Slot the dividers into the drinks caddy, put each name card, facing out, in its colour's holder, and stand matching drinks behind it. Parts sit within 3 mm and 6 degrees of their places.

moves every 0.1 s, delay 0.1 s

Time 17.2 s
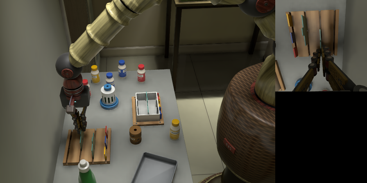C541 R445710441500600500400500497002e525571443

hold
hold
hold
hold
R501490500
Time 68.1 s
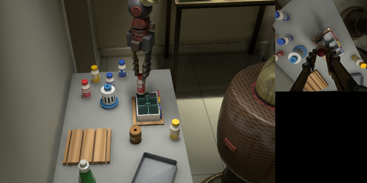C541 R501685487501600500588499453025e567539463

R501515499
R501518499
R501519500
R502519500
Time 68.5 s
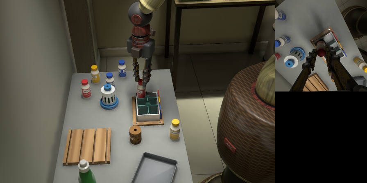C541 R501692487501600500588499453025e563542464

R502517500
R502512499
R501507499501500500510
R501502500501500500506
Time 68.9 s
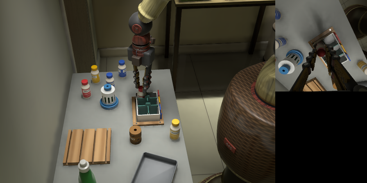C541 R501700487501600500588499453025e559546466

hold
hold
R502501499
hold
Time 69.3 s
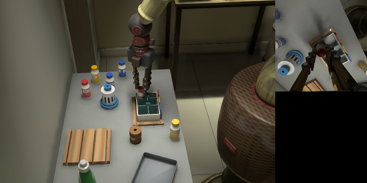C541 R501701487501600501588499453030e558547466

hold
hold
hold
hold
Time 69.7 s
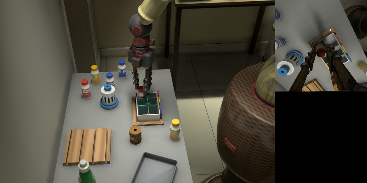C541 R501701487501600501588499453032e558547466

R501491500
R500484500
R497479501
R491479502500501500500
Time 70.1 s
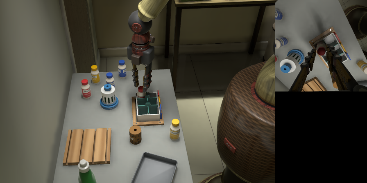C541 R500697487501600501588500453032e560545465

R478482505499503500500
R468488507499504500500
R461492509500505500500
R459494509500506500500
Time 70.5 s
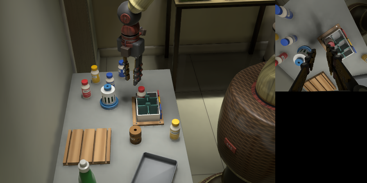C541 R489691489501600500586499449032e558545465

R457494509500506501500
R456495510500506501511
R455497510500506501500
R455498510500506501500
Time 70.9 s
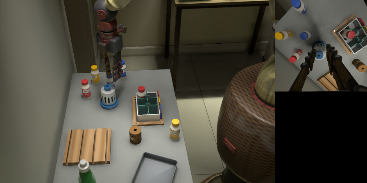C541 R469690494502600500581498441032e547552468

R457499510501505502500
R460500509501505502500
R464503508500505501500
R468505507500504501500
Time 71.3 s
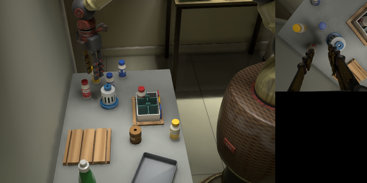C541 R450691498501600500576499435043e536563471

R477508505500503501500
R487508503
R496504501
hold
